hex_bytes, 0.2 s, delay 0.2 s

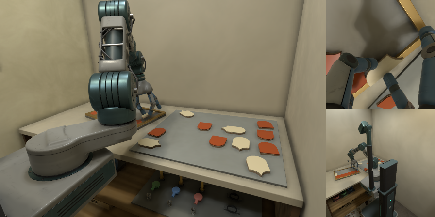R -98 330 903, 15 98 -12, 77 -19 -61, 22, tips 0 -21 157, 98 0 156, 0 20 157, -97 0 156. Base. Camera 379, -2 33 94, 100 5 0

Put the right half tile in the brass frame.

7FE7FC7FE7F57FE80AF40800800800800800800800800800800800800800800800
